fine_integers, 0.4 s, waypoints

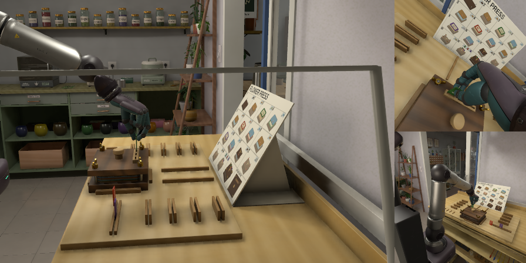R 560 38 137, 3 3 -100, 100 1 3, 0, tips 15 41 124, 23 53 125, 6 54 125, -10 43 56, -22 41 51. Base. Camera 615 -1172 427, 10 97 -23, 99 -11 -1
56019,3780,13667,22076,22312,670,0,1451,4066,12405,2281,5329,12506,612,5398,12496,-984,4297,5613,-2169,4136,5081,0,0,0

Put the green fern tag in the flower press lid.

56080,3631,13708,22075,22309,671,0,1599,5672,11804,2167,4512,12215,561,4684,12162,-995,4321,5604,-2131,4137,5076,-38,17,10
